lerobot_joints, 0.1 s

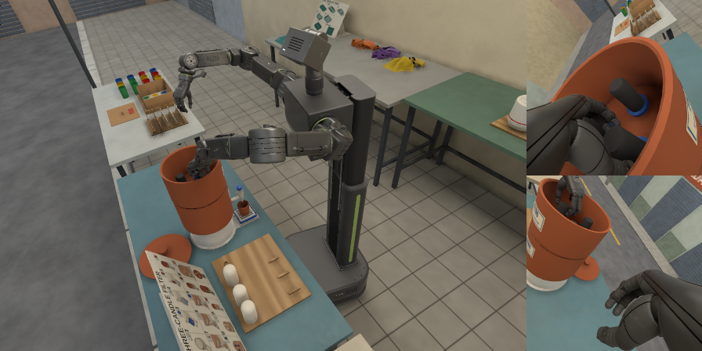R joints 123 72 -110 90 117 -69 -29, 520 -360 1185, 0 0 -100, 71 71 0, 22, tips 13 22 105, 20 57 105, 5 56 105, -8 34 56, -18 33 50. L joints 123 27 -129 106 98 -28 26, 520 22 1086, 0 0 -100, -65 76 0, 43, tips 12 -11 104, 20 -67 105, 5 -67 105, -8 -34 55, -18 -33 49. Torso joints 782. Base. Camera 456 964 1858, -13 -74 -66, -96 27 -11
{"right_j1.pos": 123.0, "right_j2.pos": 71.8, "right_j3.pos": -109.8, "right_j4.pos": 89.9, "right_j5.pos": 117.3, "right_j6.pos": -69.1, "right_j7.pos": -29.2, "right_grip.pos": 27, "right_thumb_x.pos": 12.6, "right_thumb_y.pos": 21.8, "right_thumb_z.pos": 104.9, "right_index_x.pos": 20.2, "right_index_y.pos": 56.7, "right_index_z.pos": 105.0, "right_middle_x.pos": 5.1, "right_middle_y.pos": 56.3, "right_middle_z.pos": 105.0, "right_ring_x.pos": -8.2, "right_ring_y.pos": 34.1, "right_ring_z.pos": 55.5, "right_little_x.pos": -18.0, "right_little_y.pos": 32.5, "right_little_z.pos": 50.1, "left_j1.pos": 123.4, "left_j2.pos": 26.9, "left_j3.pos": -128.6, "left_j4.pos": 105.8, "left_j5.pos": 98.2, "left_j6.pos": -28.1, "left_j7.pos": 25.7, "left_grip.pos": 54, "left_thumb_x.pos": 12.4, "left_thumb_y.pos": -11.3, "left_thumb_z.pos": 104.3, "left_index_x.pos": 20.2, "left_index_y.pos": -67.2, "left_index_z.pos": 105.1, "left_middle_x.pos": 5.4, "left_middle_y.pos": -67.4, "left_middle_z.pos": 105.1, "left_ring_x.pos": -8.2, "left_ring_y.pos": -34.2, "left_ring_z.pos": 55.2, "left_little_x.pos": -18.2, "left_little_y.pos": -32.6, "left_little_z.pos": 49.3, "t1.pos": 781.6, "forward.pos": 0.0, "left.pos": 0.0, "turn_left.pos": 0.0}

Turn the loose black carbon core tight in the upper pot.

{"right_j1.pos": 123.0, "right_j2.pos": 71.8, "right_j3.pos": -109.8, "right_j4.pos": 89.9, "right_j5.pos": 117.3, "right_j6.pos": -69.1, "right_j7.pos": -29.2, "right_grip.pos": 28, "right_thumb_x.pos": 12.6, "right_thumb_y.pos": 21.1, "right_thumb_z.pos": 104.2, "right_index_x.pos": 20.2, "right_index_y.pos": 56.5, "right_index_z.pos": 105.0, "right_middle_x.pos": 5.1, "right_middle_y.pos": 56.3, "right_middle_z.pos": 105.0, "right_ring_x.pos": -8.3, "right_ring_y.pos": 33.8, "right_ring_z.pos": 55.2, "right_little_x.pos": -17.7, "right_little_y.pos": 32.6, "right_little_z.pos": 49.4, "left_j1.pos": 127.5, "left_j2.pos": 21.7, "left_j3.pos": -130.9, "left_j4.pos": 110.5, "left_j5.pos": 76.5, "left_j6.pos": -36.1, "left_j7.pos": 70.4, "left_grip.pos": 52, "left_thumb_x.pos": 12.4, "left_thumb_y.pos": -13.3, "left_thumb_z.pos": 104.3, "left_index_x.pos": 20.2, "left_index_y.pos": -66.2, "left_index_z.pos": 105.1, "left_middle_x.pos": 5.5, "left_middle_y.pos": -67.2, "left_middle_z.pos": 105.0, "left_ring_x.pos": -8.2, "left_ring_y.pos": -34.6, "left_ring_z.pos": 55.0, "left_little_x.pos": -18.0, "left_little_y.pos": -32.7, "left_little_z.pos": 49.2, "t1.pos": 781.5, "forward.pos": 0.0, "left.pos": 0.0, "turn_left.pos": 0.0}
